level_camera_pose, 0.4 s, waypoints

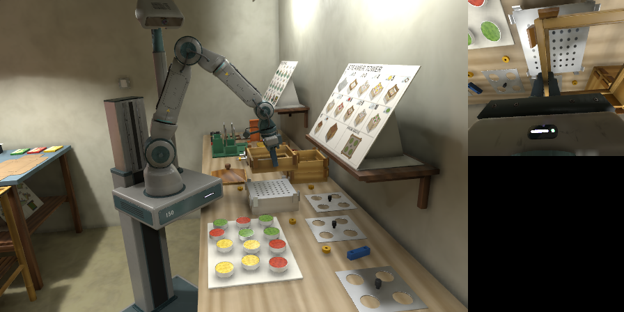R 142 424 1252, 18 98 2, -8 -1 100, 9. Base. Camera 615, -2 29 96, 100 6 0
R535606563518598502492499600009 B500500500

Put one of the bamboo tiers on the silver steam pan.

R533617548518598502492499600000
